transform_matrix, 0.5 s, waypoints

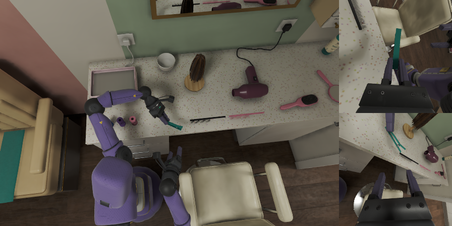R 312 163 140, 27 81 -52, 71 19 67, 48. L 289 324 112, 49 -59 -64, -42 -80 42, 13. Camera 272 21 1018, 4 35 -93, 99 -11 0
right matrix: -0.647 0.714 0.270 0.312 0.551 0.193 0.812 0.163 0.527 0.674 -0.518 0.140; gripper: 0.048
left matrix: 0.764 -0.423 0.487 0.289 -0.065 -0.801 -0.595 0.324 0.642 0.423 -0.640 0.112; gripper: 0.013

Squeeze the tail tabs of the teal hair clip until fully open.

right matrix: -0.646 0.714 0.271 0.312 0.553 0.193 0.811 0.163 0.526 0.673 -0.519 0.140
left matrix: 0.778 -0.275 0.566 0.269 0.071 -0.856 -0.513 0.342 0.625 0.439 -0.646 0.111; gripper: 0.000
